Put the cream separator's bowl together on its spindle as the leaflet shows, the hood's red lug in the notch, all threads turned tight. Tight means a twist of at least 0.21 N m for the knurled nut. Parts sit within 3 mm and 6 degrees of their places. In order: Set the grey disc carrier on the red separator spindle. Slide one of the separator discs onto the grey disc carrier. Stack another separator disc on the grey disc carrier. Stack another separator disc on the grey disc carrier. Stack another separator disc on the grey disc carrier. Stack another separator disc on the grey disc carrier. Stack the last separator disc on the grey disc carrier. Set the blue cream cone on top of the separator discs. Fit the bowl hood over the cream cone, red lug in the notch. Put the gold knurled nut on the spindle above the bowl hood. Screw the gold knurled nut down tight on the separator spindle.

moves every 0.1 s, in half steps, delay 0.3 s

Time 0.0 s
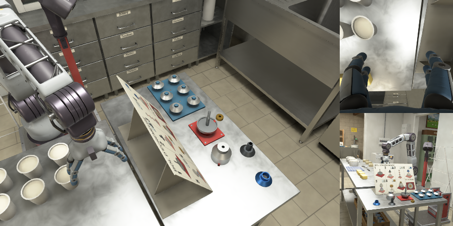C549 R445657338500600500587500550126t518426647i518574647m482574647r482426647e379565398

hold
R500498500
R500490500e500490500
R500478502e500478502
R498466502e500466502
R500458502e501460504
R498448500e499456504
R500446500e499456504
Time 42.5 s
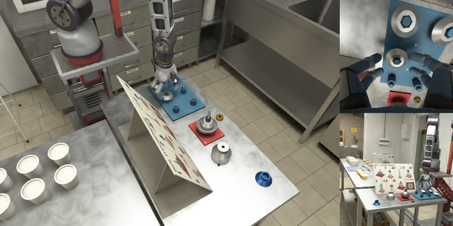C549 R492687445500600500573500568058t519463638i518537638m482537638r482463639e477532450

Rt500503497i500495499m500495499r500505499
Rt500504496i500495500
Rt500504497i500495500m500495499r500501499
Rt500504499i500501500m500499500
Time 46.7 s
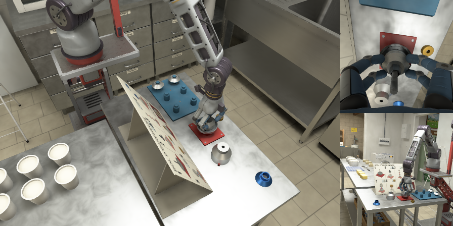C549 R535687402498600500577502563041t519470631i518526630m482526630r482471631e484550429

Rt500501500i500499500m500499500r500501500
Rt500499500i500501500m500501500r500499500
hold
Rt500498500i500501500m500501500r500499500
Ri500501500m500502500r500498500
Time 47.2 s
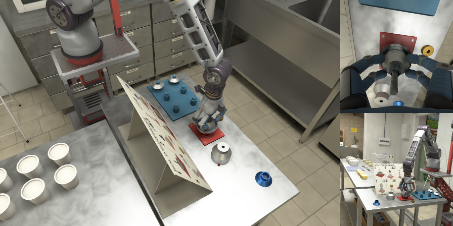C549 R534687402498600500577501563041t519470631i518527631m482527631r482471631e484550429

Rt500496501i500504500m500503500r500496501
Rt500494506i500508505m500508505r500493506
Rt500497503r500495505
hold
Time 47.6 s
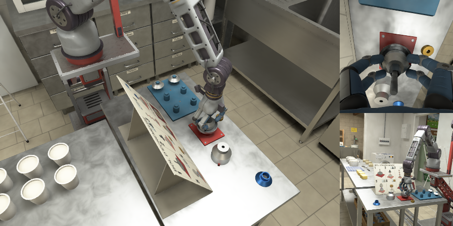C549 R535687402498600500577501563044t519468631i518528631m482528631r482469631e484550429

hold
R498482502500502500500
R494462513500506500500t500496506i500504505m500504505r500497505
R482448543500516500500t500494509i500507509m500507509r500494508
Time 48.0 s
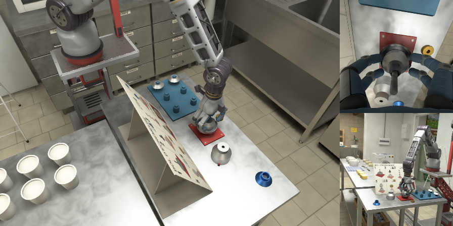C549 R535687402498600500577502563055t519465635i518536636m482535636r482464636e484550429

R467450573500528500500t500495508r500495507
R457468599500538498500
R450492612500544498500
R447506618502546500500
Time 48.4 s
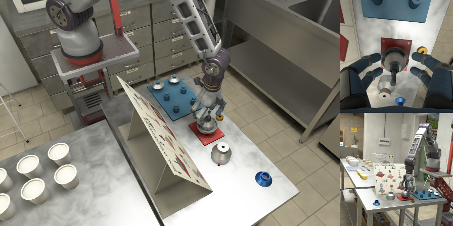C549 R531678410499600499584501555068t519459643i518543643m482542643r482458643e479541435

R447508618502546500500
R449506618502546500500t500499500
R449506618502548500500
R447508618502548500500
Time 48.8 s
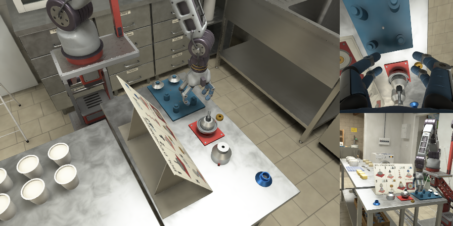C549 R522677430500600500595501530068t519459644i518543645m482543645r482458644e477534444

R447508616502546500500
R449510616502546500500
R452512609502544500500
R463516584502534500500
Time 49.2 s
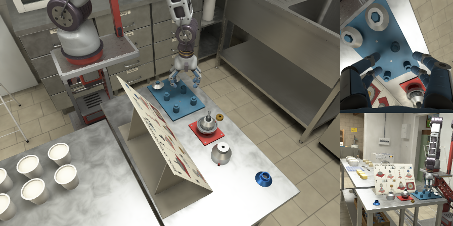C549 R510679457500600500600500493069t519458644i518543645m482543645r482458644e476528462

R475518552502522500500
R489514524
hold
R500500500500500500500
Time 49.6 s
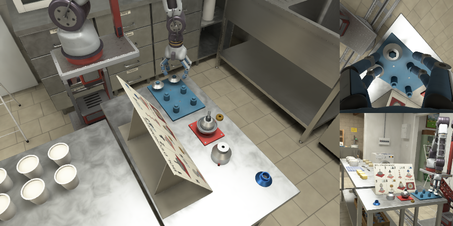C549 R502681473501600500596499471069t519458644i518543645m482543645r482458644e476527472

hold
hold
hold
hold
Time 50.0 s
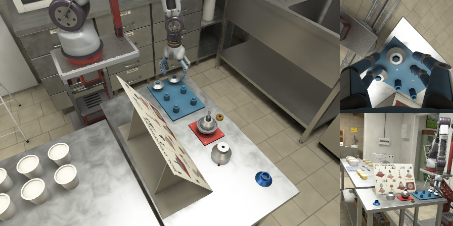C549 R501682475501600500595500468069t519458644i518543645m482543645r482458644e477528474

R500514500t500503495i500496495m500496495r500504495
R500530500t500505493i500495493m500495493r500505493
R500544498t500505493i500495493m500495493r500505493
R498546498t500504495i500496493m500496493r500504493
R498542498500500502500i500495493m500496493r500504493
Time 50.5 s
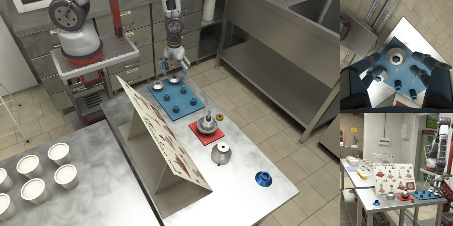C549 R501685475500600500595500468062t519461640i518539640m482538641r482462640e479530474

R500532500i500495494m500496494r500504494
R500518500t500501498i500495497m500495497r500505497
Rt500502497i500496499m500495499r500505499
Rt500504496i500495500r500505500
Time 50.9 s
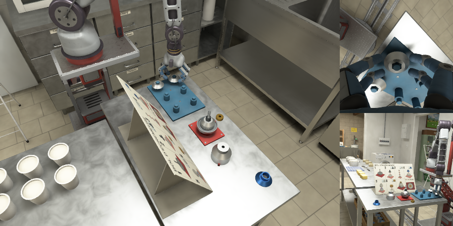C549 R501693475499600500595501468052t519465635i518532632m482533632r482467632e486537474

Rt500504497i500495500m500495500r500501500
Rt500504499i500500499m500500499r500499500
Rt500499501i500498499m500499499r500502499
R500498500t500501500i500495498m500496498r500506498
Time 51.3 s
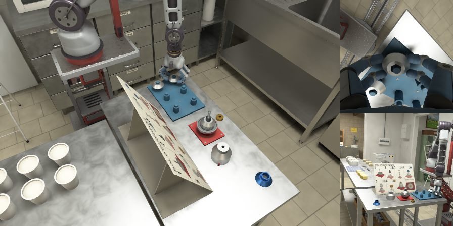C549 R501694475500600500595500468045t519468631i518529631m482529631r482471631e486538474

R502488500t500503499i500491497m500492497r500510497
R502476500t500503499i500494498m500494498r500507498
R500464500t500502500r500506498
R501460494m500496499
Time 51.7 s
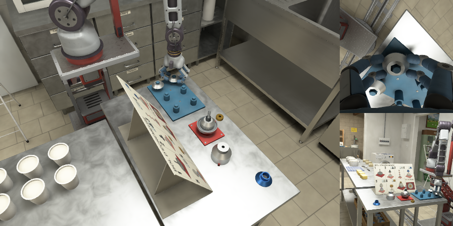C549 R501694475500600500595501468043t519469631i518527630m482527630r482471630e486538474

R516458466500494500500
R531458431500490500500
R543460401500486500500
R550462388498484500500
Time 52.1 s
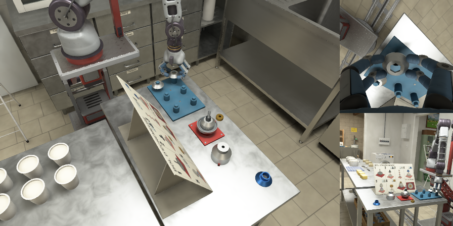C549 R502686472500600500595500469042t519469631i518527630m482527630r482471630e480531472

R553466382498482500500
R553466382498482500500
R553468382500482500500
R551470382500482500500
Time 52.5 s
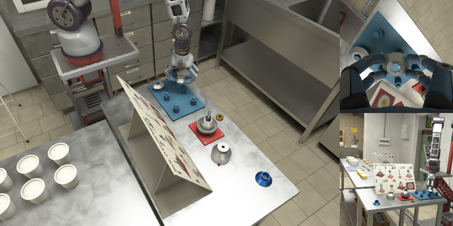C549 R510679454500600500598500478042t519469631i518527630m482527630r482471630e476528461

R553472382500482500500
R553472382498482500500
R553476382498482500500
R548480389498484500500
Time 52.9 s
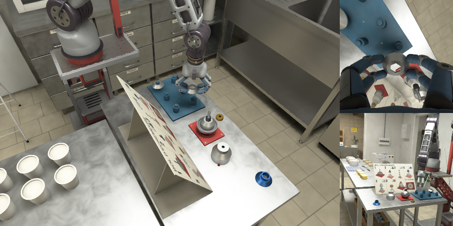C549 R523672427499600501600501493042t519469631i518527630m482527630r482471630e474530445

R539492412500488500500
R525502442500492500500
R512506472
R505502491498498498500
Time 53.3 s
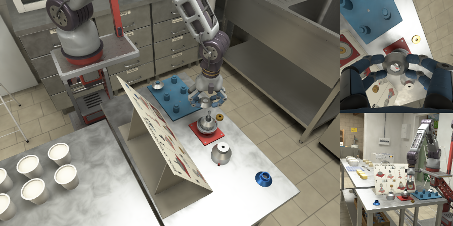C549 R532668405499600501600501504042t519469631i518527630m482527630r482471630e475536435

hold
hold
hold
hold
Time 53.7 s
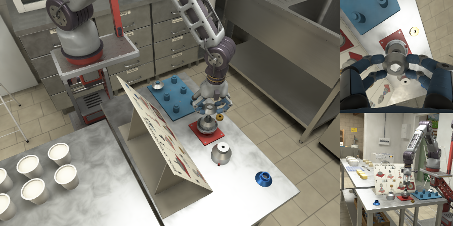C549 R534669401499600500600501506042t519469631i518527630m482527630r482471630e476538433

hold
R502514500502494502500
R504530499504490503500
R502552500503492504500
R500558500
R500554500
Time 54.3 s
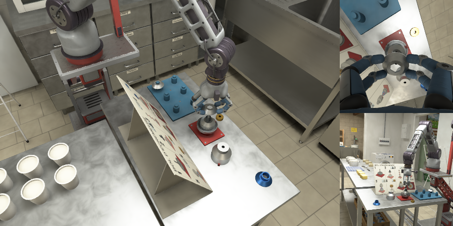C549 R534671402498600502600502510042t519469631i518527630m482527630r482471630e478541432

R500540500
R500532500
R500530500
R500518500
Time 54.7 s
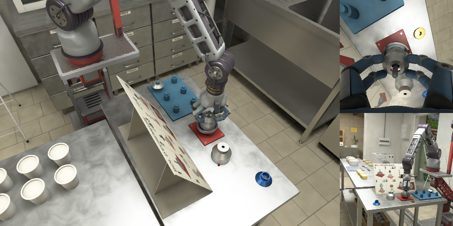C549 R534681402497600502599502511042t519469631i518527630m482527630r482471630e481546430

R500506500
hold
hold
Rt500501500i500497499m500498500r500503499
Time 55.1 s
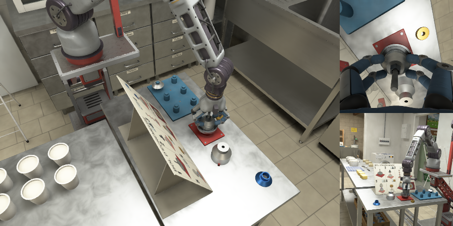C549 R534686402498600502599502511042t519470631i518527630m482527630r482471630e483550429

Rt500500499i500499500m500499500r500501500
Rt500499501i500501500m500501500r500499500
hold
Rt500499502i500502500m500502500r500498500
Rt500499503i500502500m500502500
Rt500496506i500505501m500504502r500495503
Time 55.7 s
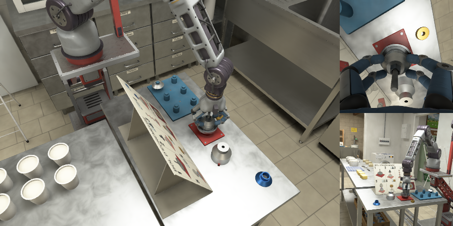C549 R534686402498600502599502511043t519469632i518528630m482527630r482470631e483550429

Rt500496504i500506504m500506505r500495505
Rt500498501i500506505m500506505
Rt500500498m500504504
R500498502i500501501m500501501
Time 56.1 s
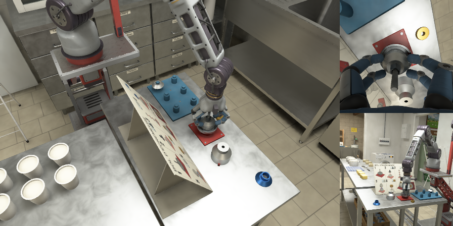C549 R534686402498600502599502511049t519466637i518531631m482530631r482467632e483550429

R495486511502498500500t500497504i500503505m500504505r500497505
R489472526502494500500t500494508i500507509m500507509r500493509
R475468558500488500500
R464474592498484498500t500497504
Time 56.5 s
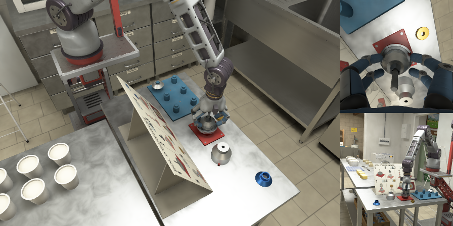C549 R534685402498600502599502511055t519465636i518536635m482535636r482464636e483549429

R452486611500480498500
R447494614500480500500
R440500611500478500500
R432500608500478500500t500499500
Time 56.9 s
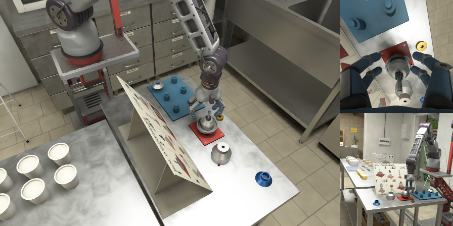C549 R530680413498600502598502518068t519459644i518543644m482543644r482457644e480541436

R420502598500478500500
R411502591500480500500
R402502584500480498500
R400502578500480498500
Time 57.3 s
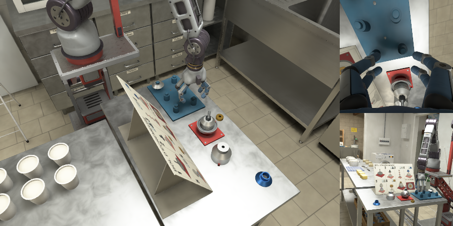C549 R518679435499600501594501533069t519459644i518543644m482543644r482457644e477533448

R399504572500482500500
R402508566500482502500
R424512549500486500500
R452514533500492500500
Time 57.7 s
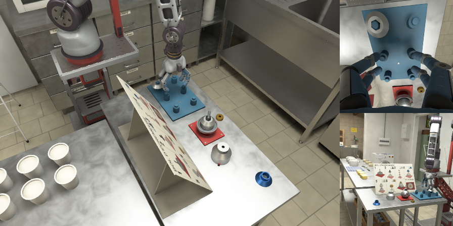C549 R498680452500600500589500546069t519458644i518543644m482543644r482457644e473526458

R478510515
R491504505500498502500
hold
hold
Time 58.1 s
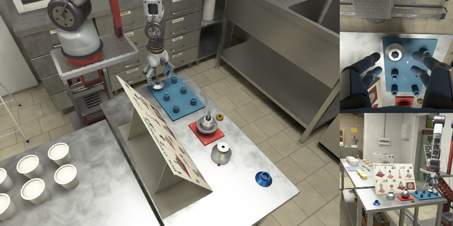C549 R483682463501600500584500554069t519458644i518543644m482542644r482457644e473525464

hold
hold
hold
R500516502t500503495i500496495m500496495r500504495
R500530502t500505493i500494493m500495493r500505493
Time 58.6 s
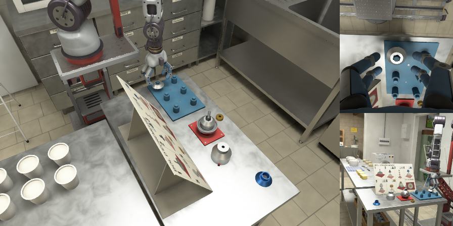C549 R481682463500600500583500555069t519458644i518543644m482542644r482457644e473525464

R502544500t500505493i500495493m500495493r500505493
R500546500t500503495i500496493m500496493r500504493
R500544500t500502497i500496493m500496493r500505493
R500534500500500498500i500495494m500496494r500505494
R500518500t500502498i500495497m500495497r500505497
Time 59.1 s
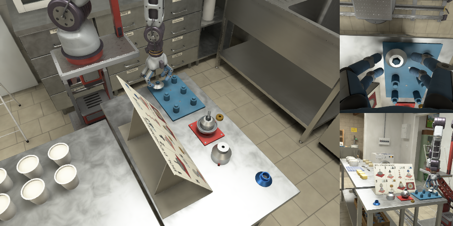C549 R482687464500600500583500555058t519463638i518537638m482537638r482463638e478530464

R500506500t500503496i500495499m500495499r500505499
Rt500504496i500495500m500495500r500505500
Rt500504497i500495500m500495500r500501500
Rt500504499i500501500m500500499
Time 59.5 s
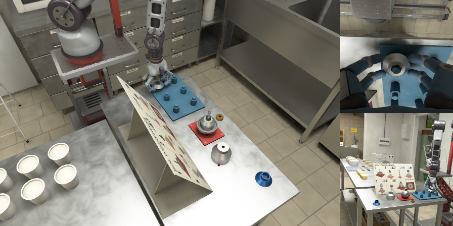C549 R482694464500600500583500555050t519465635i518531631m482532631r482469631e485537463

Ri500501500m500501500
R500498500t500499501i500497499m500497499r500503499
R500488500t499500500i500492497m500492498r500507498
R500476500t500503499i500489496m500489496r500510496
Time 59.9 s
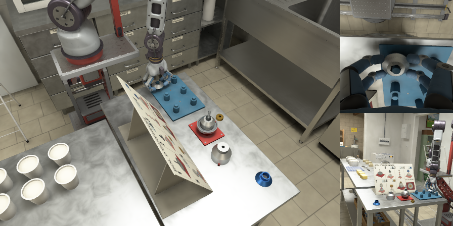C549 R482694464500600500583500555042t519470631i518528631m482528631r482470631e485537463

R500464500t500502499i500494498m500494498r500506498
R505458493i500496499m500496499
R524456469500504500500
R548458439500508502500
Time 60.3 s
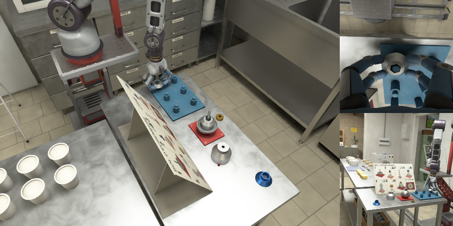C549 R482692464500600500583500555041t518470631i518526630m482526630r482471631e483535463

R569462416500512502500
R578464407500512500500
R583466400500512500500
R583466400500512500500
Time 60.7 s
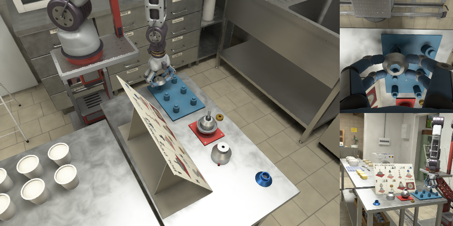C549 R486683458500600500585500553041t519470631i518526630m482526630r482471631e474527460

R583468400498514500500
R581470400498514500500
R583472400498514500500
R583474400500512500500
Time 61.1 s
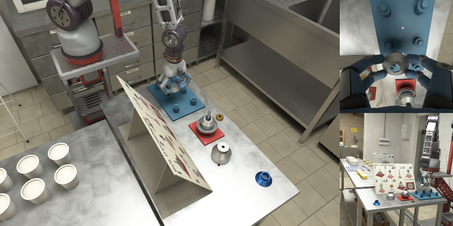C549 R503676438500600501589500546041t519470631i518526630m482526630r482471631e470526449

R584474402500512498500
R578480405500512498500
R561492427498510500500
R542502450498506500500
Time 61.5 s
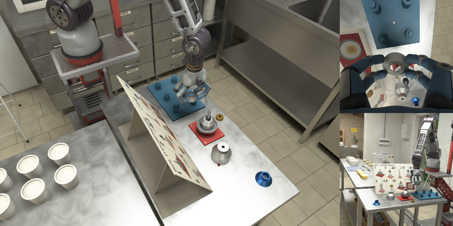C549 R522670415499600501593501536041t519470631i518526630m482526630r482471631e473532438

R521504477
R507504491500502498500
hold
hold
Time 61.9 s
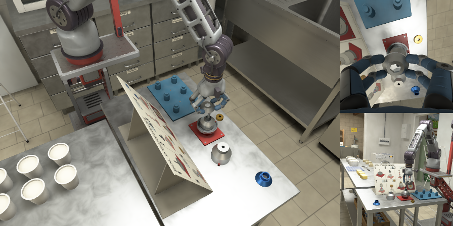C549 R533668403499600500595501530041t519470631i518526630m482526630r482471631e476538433

hold
hold
hold
R502512502498502502500
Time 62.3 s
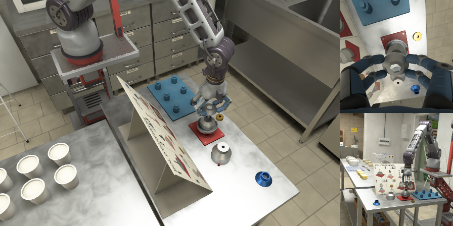C549 R534669401500600500596500530041t519470631i518526630m482526630r482471631e476538433

R504526501498504502500
R504544501498504502500
R500554500
R500552500
R500540500
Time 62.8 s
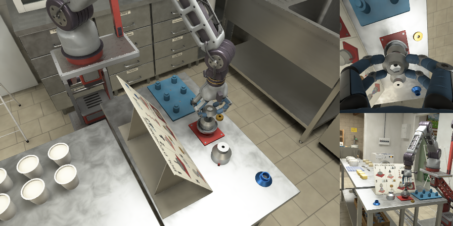C549 R534674402499600499596502528041t519470631i518526630m482526630r482471631e479541432

R500530500
R500524500
R500514500
hold
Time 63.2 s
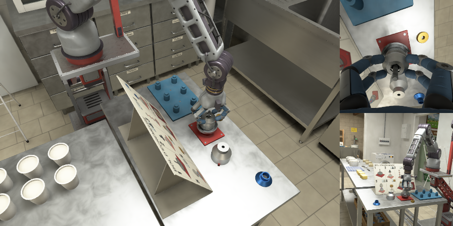C549 R534683402498600499596502527041t519470631i518526630m482526630r482471631e482547430

hold
R500500500t500501500i500496499
Rt500497505i500500504m500501504r500500504
Rt500483514i500517515m500518515r500485514
Rt500467515i500537517m500537517r500466516
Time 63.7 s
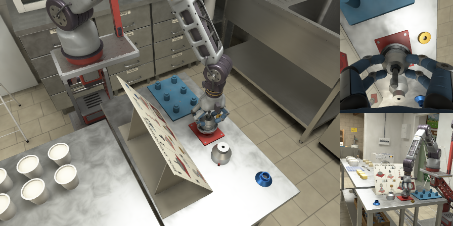C549 R534684402498600499596502527041t519470631i518526630m482526630r482471631e483548430

Rt500466510i500543511m500542511r500460511
Rt500478503i500529502m500527503r500474503
Rt500489499i500514498m500512499r500489499
Rt500494499i500504499m500505499r500495499
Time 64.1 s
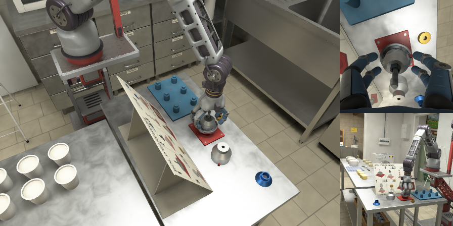C549 R534684402498600499596502527106t519439647i518560648m482560648r482440648e483548430

hold
R500496500t500504500i500498500m500500499r500501500
R500478500t500509500i500494500m500495500r500507500
R500452500t500511500i500491500m500492500r500510500
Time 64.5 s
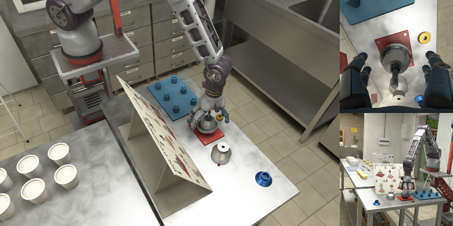C549 R534684402498600499596502527126t519427647i518574647m482573647r482427647e483548430

R500416500t500510500i500490500m500490500r500510500
R500388500t500507500i500490500m500489500r500510500
R500374502t500505499i500490499m500490499r500510499
R500378502t500504499i500490499m500490499r500510499
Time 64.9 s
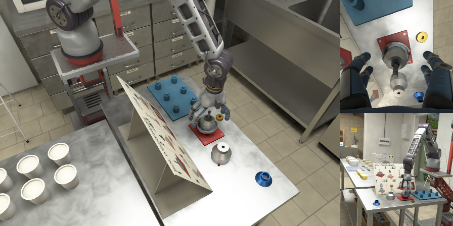C549 R534678402499600499596502527113t519437647i518566647m482566647r482435647e481545431

R500402500t500505500i500489500m500490500r500510500
R500430500t500506500i500489500m500489500r500510500
R500464500t500507500i500494500m500495500r500506500
Rt500508500i500495500m500495500r500505500
